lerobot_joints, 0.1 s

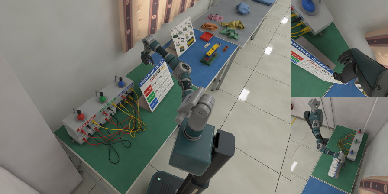R joints 86 70 -64 51 -115 95 160, 467 -647 300, -51 -14 -85, 85 -17 -49, 40, tips 15 19 124, 21 74 125, 4 75 125, -12 75 121, -27 77 109. Torso joints 741. Base. Camera 137 481 1249, 19 -62 -76, -94 -34 5
{"j1.pos": 85.8, "j2.pos": 70.2, "j3.pos": -64.3, "j4.pos": 51.3, "j5.pos": -115.0, "j6.pos": 95.2, "j7.pos": 160.5, "grip.pos": 42, "thumb_x.pos": 15.1, "thumb_y.pos": 19.4, "thumb_z.pos": 124.2, "index_x.pos": 20.6, "index_y.pos": 74.0, "index_z.pos": 125.4, "middle_x.pos": 3.9, "middle_y.pos": 74.6, "middle_z.pos": 125.3, "ring_x.pos": -12.4, "ring_y.pos": 74.6, "ring_z.pos": 121.4, "little_x.pos": -27.3, "little_y.pos": 76.7, "little_z.pos": 109.3, "t1.pos": 740.9, "forward.pos": 0.0, "left.pos": 0.0, "turn_left.pos": 0.0}

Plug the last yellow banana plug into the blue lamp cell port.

{"j1.pos": 84.4, "j2.pos": 74.7, "j3.pos": -62.6, "j4.pos": 55.2, "j5.pos": -110.7, "j6.pos": 95.7, "j7.pos": 159.7, "grip.pos": 41, "thumb_x.pos": 14.5, "thumb_y.pos": 19.7, "thumb_z.pos": 124.9, "index_x.pos": 20.6, "index_y.pos": 74.2, "index_z.pos": 125.5, "middle_x.pos": 4.0, "middle_y.pos": 73.9, "middle_z.pos": 125.3, "ring_x.pos": -12.3, "ring_y.pos": 74.6, "ring_z.pos": 121.4, "little_x.pos": -27.4, "little_y.pos": 76.5, "little_z.pos": 109.3, "t1.pos": 740.9, "forward.pos": 0.0, "left.pos": 0.0, "turn_left.pos": 0.0}
